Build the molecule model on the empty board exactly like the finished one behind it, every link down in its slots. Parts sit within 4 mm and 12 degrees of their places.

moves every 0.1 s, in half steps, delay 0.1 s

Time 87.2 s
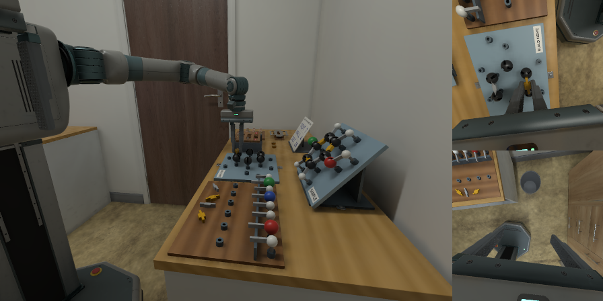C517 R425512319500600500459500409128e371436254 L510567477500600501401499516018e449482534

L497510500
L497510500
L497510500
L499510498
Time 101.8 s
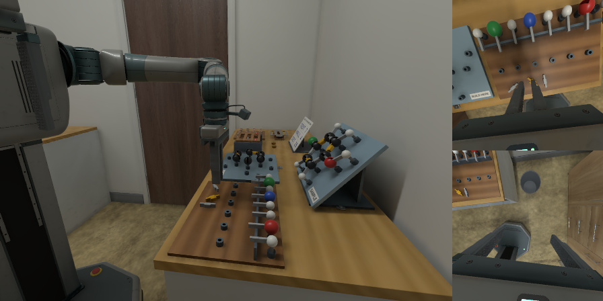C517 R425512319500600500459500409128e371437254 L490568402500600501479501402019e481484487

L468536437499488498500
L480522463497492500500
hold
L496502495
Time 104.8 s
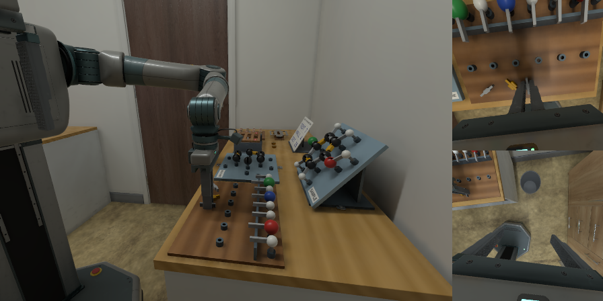C517 R425512319500600500459500409128e371437253 L485580392500600500487500401011e484492475

L516422545502510499500e492454546
L529422576500516500500e482450576
L537438600500520500500e472458596
L541464616500522500500e463476605
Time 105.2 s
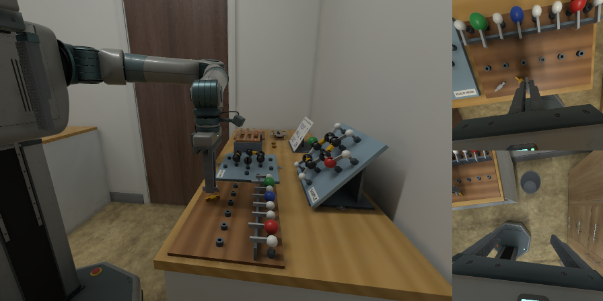C517 R425512319500600500459500409128e371436253 L488569398500600500482500402011e483485482

L545482621500524500500e458490601
L543494622502526499500e456494592
L546496623502526499500e454494586
L546498623502526499500
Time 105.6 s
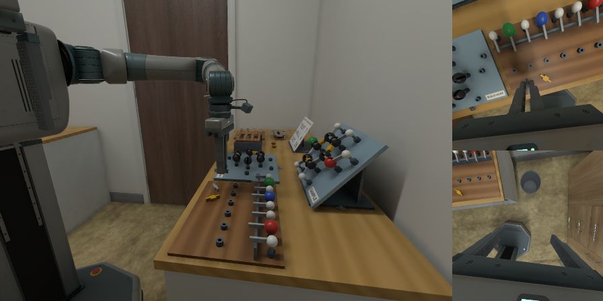C517 R425512319500600500459500409128e371437253 L496564419500600500468500405011e476482500

L546498623500524500500
L545498621500524500500
L545498621502524499500
L544498619502526499500
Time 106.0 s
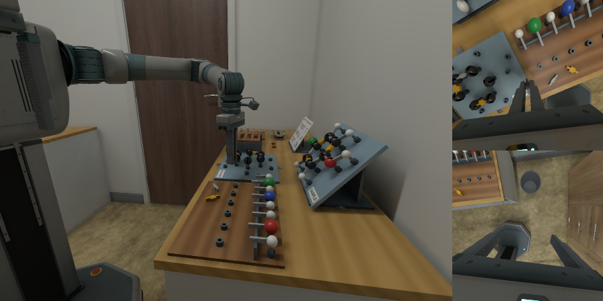C517 R425512319500600500459500409128e371437253 L504564440500600499454499411011e467482515

L540498615502526499500
L536500598502522499500e469496535
L527504577502518499500
L517506547502512499500
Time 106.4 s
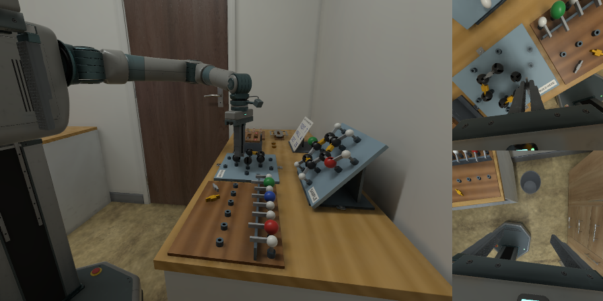C517 R425512319500600500459500409128e371437253 L512564459500600500441500419011e459482525

L509506526502508499500
hold
hold
hold
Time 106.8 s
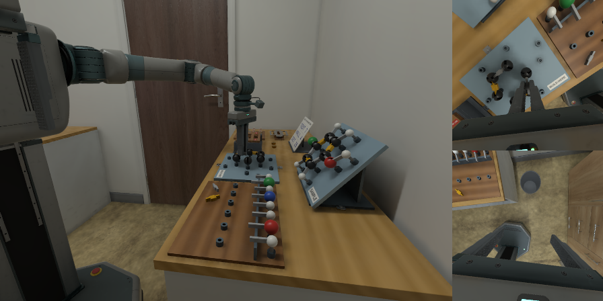C517 R425512319500600500459500409128e371437253 L514566466500600500437500423011e457482527

hold
hold
hold
L496496498
hold
L498496497
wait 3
L497500500500500503500
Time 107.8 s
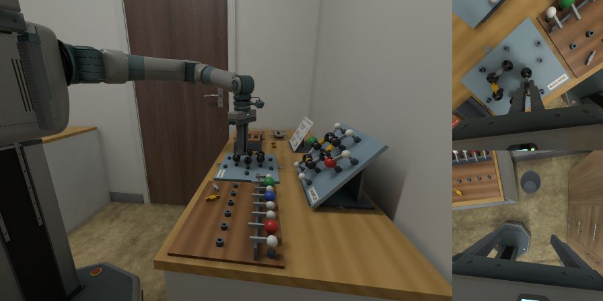C517 R425512319500600500459500409128e371437253 L514566466500600500437500423011e457482527

L497502500
L499506498
L499508498
L499510498
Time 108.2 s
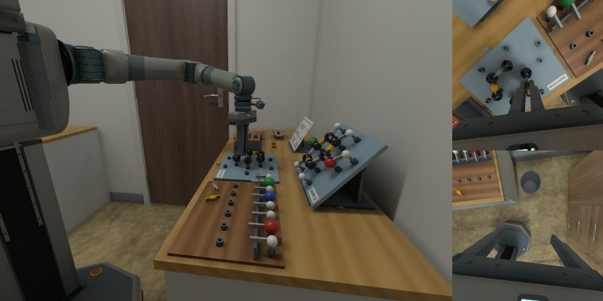C517 R425512319500600500459500409128e371437253 L514566466499600500437499423011e457482526

L497510500
L497512500
L497512500
L497510500
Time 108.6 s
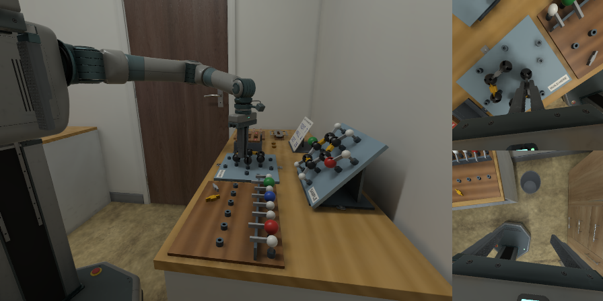C517 R425512319500600500459500409128e371437253 L514569466499600500437499423011e458483526

L497510500
L497510500
L497508500
L499504498
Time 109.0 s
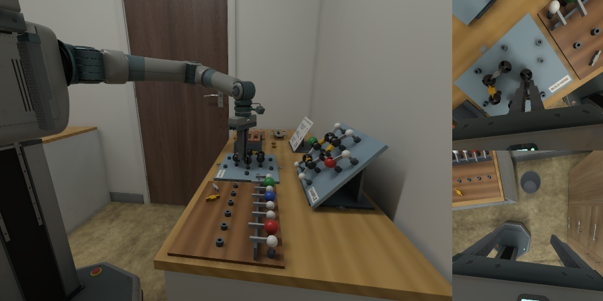C517 R425512319500600500459500409128e371437253 L514571466499600500437499423011e458483526

hold
hold
hold
hold
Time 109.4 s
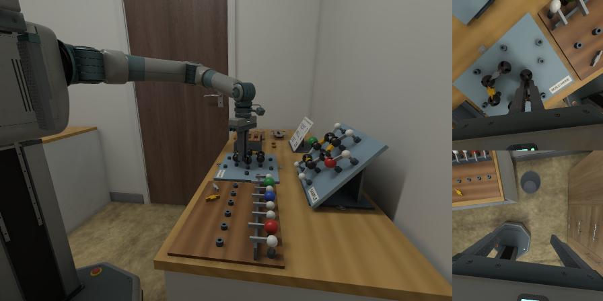C517 R425512319500600500459500409128e371437253 L514572466499600500437499423011e458484526

L497498500500500500508
hold
hold
hold
L497488500
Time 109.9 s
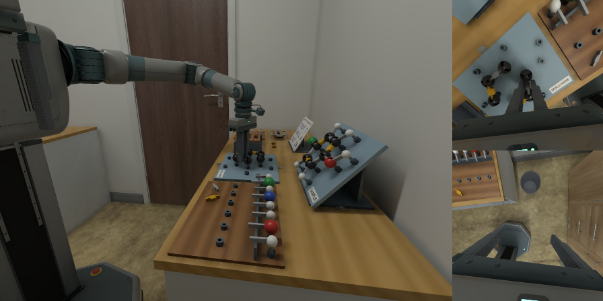C517 R425512319500600500459500409128e371437253 L514572466499600500437499423019e458484526

L497474500
L496462498
L495456494
L487464480502504499500
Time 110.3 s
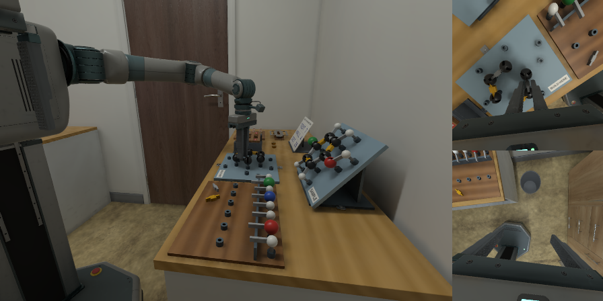C517 R425512319500600500459500409128e371437253 L514568465499600500437499423019e458483526

L475476456502512499500
L460490430502520499500e524494475
L449496408500526500500e532494466
L441498394500528500500
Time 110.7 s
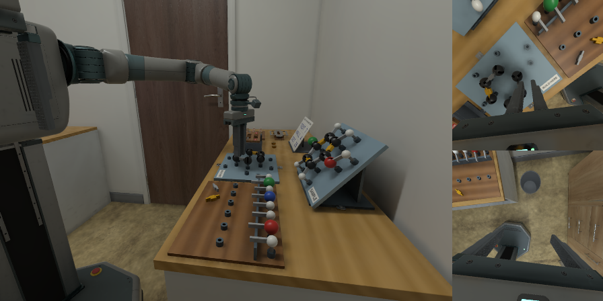C517 R425512319500600500459500409128e371436253 L510564457500600501431500428019e459482525

L437498388500530500500
L435504386500530500503
L435516386497532500500
L439530391497530500500e548514430
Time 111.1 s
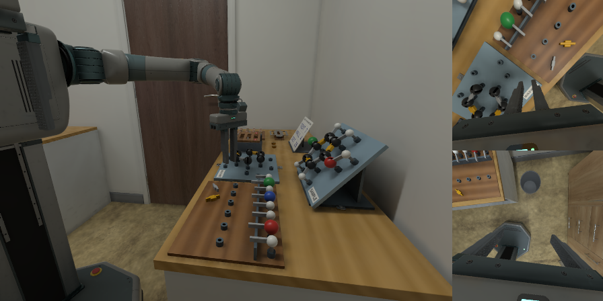C517 R425512319500600500459500409128e371437253 L500565438500600501419501441022e466482516

L444542402497530500500e545518427
L455544419500526500500
L464536442500520500500
L479522466500512500500
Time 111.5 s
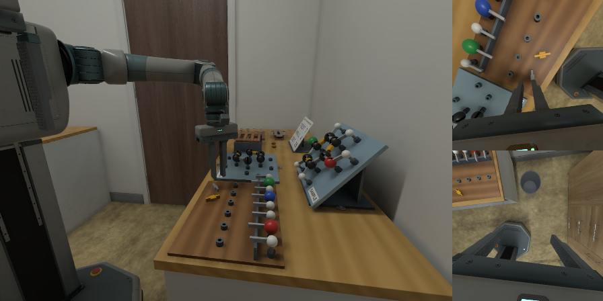C517 R425512319500600500459500409128e371437253 L491572422501600501410501456022e474484504

L488510484
hold
hold
hold
hold
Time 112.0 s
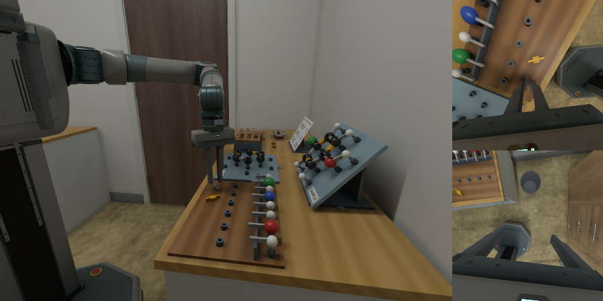C517 R425512319500600500459500409128e371437253 L489574419500600501409501459022e476486500

hold
L500498503
hold
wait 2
L500506500497502500500
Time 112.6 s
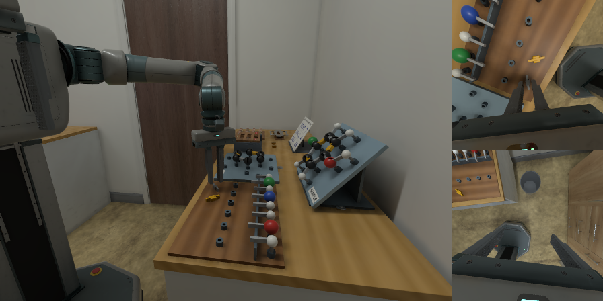C517 R425512319500600500459500409128e371437253 L489574419500600500409500459022e475486501

L500514500
L498522501
L497528500
L497526500
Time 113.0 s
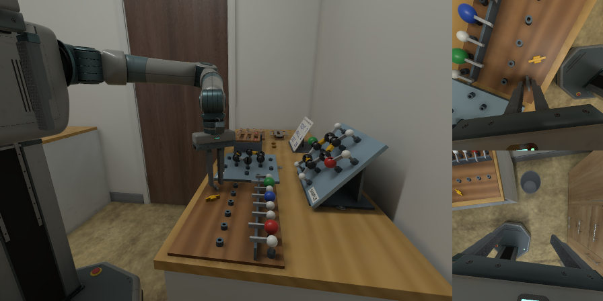C517 R425512319500600500459500409128e371437253 L489577419500600499408500460022e475487501

L497520500
hold
L497504500500500500486
hold
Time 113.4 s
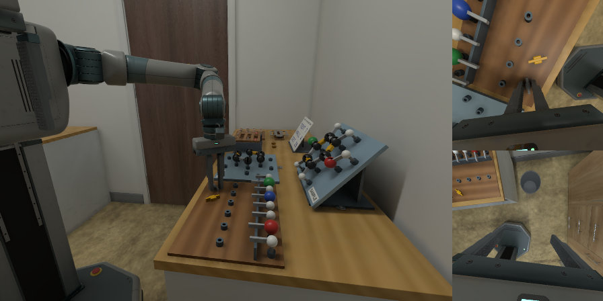C517 R425512319500600500459500409128e371437253 L489581419500600499408500460022e475489501

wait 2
L498496501
L498482501500502500500
L499462506500504500500
L506438521500514500500
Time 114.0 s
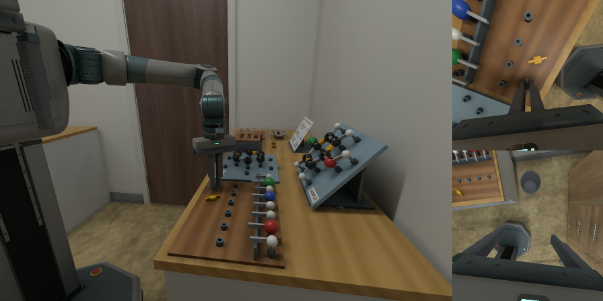C517 R425512319500600500459500409128e371437253 L489580419500600499408500460011e475489501

L515422541500528500500
L528424571500546500500e469456558
L538438594500562500500
L542462611500570500500
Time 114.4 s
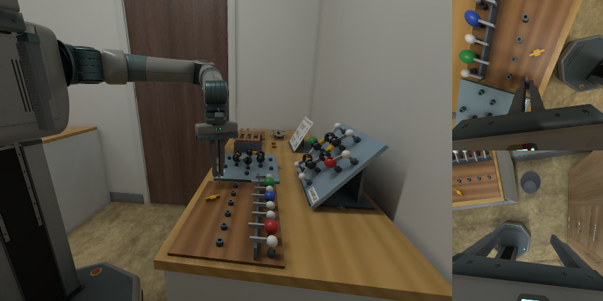C517 R425512319500600500459500409128e371437253 L492569425500600499403500474011e472484507

L546480615500576500500
L544494617502578499500
L546496615502578499500
L546498615502578499500e455496551
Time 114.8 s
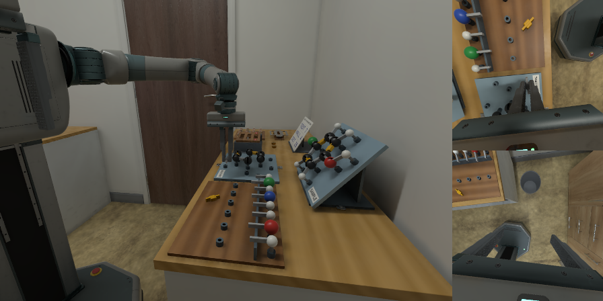C517 R425512319500600500459500409128e371437253 L500564445499600499402500517011e463481520

L546498615502578499500e457492547
L544498617502578499500
L544498617502578499500
L542498611500576500500
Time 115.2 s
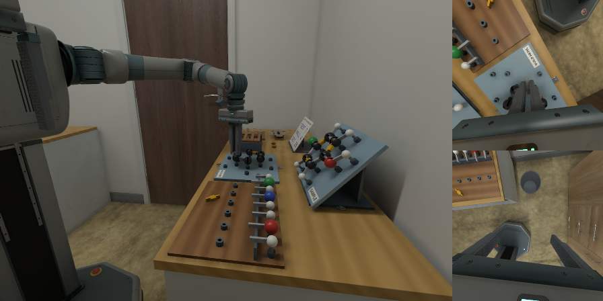C517 R425512319500600500459500409128e371437253 L508564465499600499420500559011e455480529

L539498603500574500500
L532500583502564499500
L523502561500550497500
L512504533500532497500
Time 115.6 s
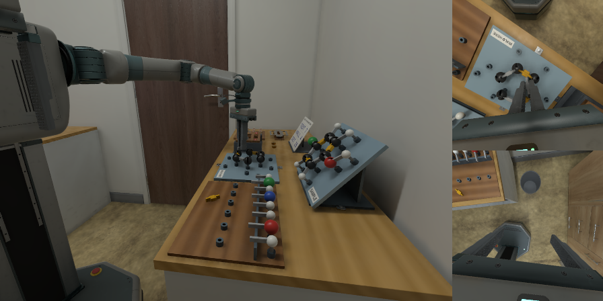C517 R425512319500600500459500409128e371437253 L515565483498600499452500588011e449481534

L505506516
hold
hold
hold
